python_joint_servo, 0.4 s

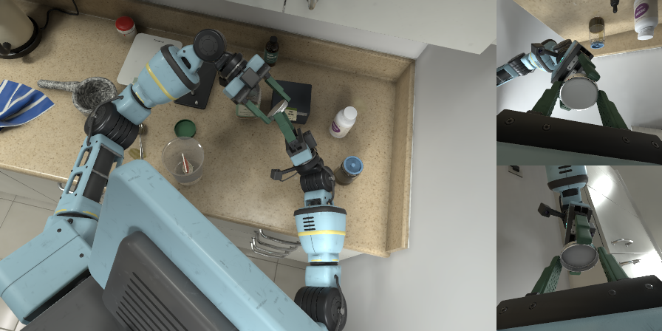R joints 84 -6 -57 47 0 47 117, 604 179 264, 9 82 56, -60 -41 69, 61. L joints 96 41 -47 72 122 -78 -69, 604 193 271, 12 -91 -41, 97 2 25, 61. Torso joints 453. Base. Camera 228 -15 962, 30 21 -93, 68 -73 5
right.servo_j([1.469, -0.113, -1.002, 0.822, 0.004, 0.828, 2.049])
right.gripper.move(0.061)
left.servo_j([1.670, 0.722, -0.813, 1.263, 2.129, -1.363, -1.200])
left.gripper.move(0.061)
torso.move(0.453)
base.move(0.000, 0.000, 0.000)

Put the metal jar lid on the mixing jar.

right.servo_j([1.472, -0.116, -1.002, 0.813, 0.004, 0.833, 2.050])
right.gripper.move(0.082)
left.servo_j([1.670, 0.723, -0.813, 1.263, 2.130, -1.364, -1.201])
left.gripper.move(0.051)
